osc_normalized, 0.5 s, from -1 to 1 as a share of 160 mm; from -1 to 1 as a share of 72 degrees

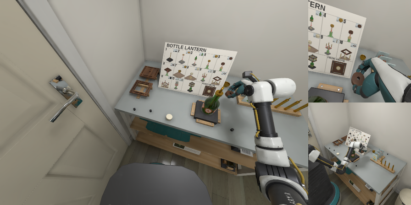R 578 -405 840, 16 30 -94, 89 -45 0, 36, tips 15 21 124, 24 71 126, 6 73 125, -10 40 59, -21 40 53. Base. Head 4 46. Camera 137 1 1320, 59 5 -81, 7 -100 -1

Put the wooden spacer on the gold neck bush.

[-0.176, 0.338, 0.653, -0.003, 0.000, 0.083, 0.55, 0.006, 0.019, -0.009, -0.001, -0.009, -0.003, -0.001, -0.010, -0.002, -0.003, 0.005, -0.007, -0.002, 0.006, -0.008, 0.000, 0.000, 0.000, 0.000, 0.000]
